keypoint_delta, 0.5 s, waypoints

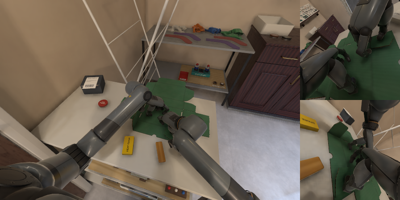R 90 569 379, 5 98 20, -54 -14 83, 26, tips 18 16 108, 27 75 109, 6 44 75, -13 40 67. L 40 577 474, 1 100 0, -95 1 -30, 34, tips 17 -12 111, 27 -81 113, 6 -44 75, -13 -40 67. Base. Head 17 45. Camera 1384, 0 70 71, 100 0 0

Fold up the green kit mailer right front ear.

R507461503497500504502501496t498501499i500500500m500499500r500500500 L501516501493500496502501500t502497501i500494502m500500500r500500499 B500500500
